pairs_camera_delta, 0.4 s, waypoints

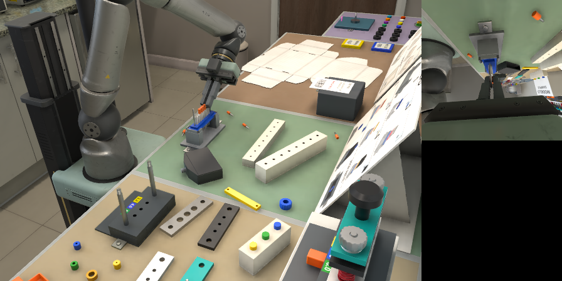R -11 -105 1151, -33 91 -25, 88 20 -43, 6. Camera 623, -6 -84 -54

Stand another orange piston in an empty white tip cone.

position x=+0 y=+0 z=+0 grip=+12
